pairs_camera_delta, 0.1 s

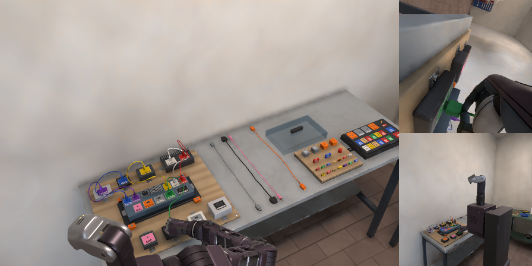R -118 362 1496, -42 -23 88, -90 22 -37, 0, tips 12 31 91, 16 45 93, 5 38 52, -8 36 47, -18 35 43. Base. Camera 1311, -6 -75 -65

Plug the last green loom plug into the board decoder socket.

position x=+2 y=+6 z=+5 rotation rx=-0.4 ry=+0.4 rz=-0.2 grip=+1 thumb thumb_x=+4 thumb_y=+13 thumb_z=-7 index index_x=+3 index_y=-13 index_z=-8 middle middle_x=+0 middle_y=+0 middle_z=+0 ring ring_x=+0 ring_y=+0 ring_z=+0 little little_x=+0 little_y=+0 little_z=+0 | base forward=+0 left=+0 turn_left=+0.0
